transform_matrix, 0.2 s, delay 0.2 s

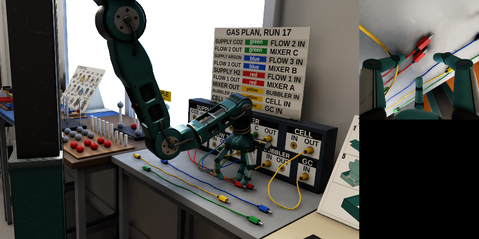R 456 58 28, -19 -18 -97, -73 -64 26, 70, tips 0 -43 151, 38 22 151, -38 22 151. Base. Camera -50 -882 456, 31 93 -22, 95 -31 3
matrix: 0.661 -0.725 -0.192 0.456 -0.750 -0.638 -0.176 0.058 0.005 0.261 -0.965 0.028; gripper: 0.070; thumb: 0.000 -0.043 0.151; index: 0.038 0.022 0.151; middle: -0.038 0.022 0.151
base: 0.000 0.000 0.000

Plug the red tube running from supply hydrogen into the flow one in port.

matrix: 0.662 -0.725 -0.192 0.438 -0.750 -0.638 -0.175 0.030 0.004 0.260 -0.965 0.029; middle: -0.037 0.022 0.151
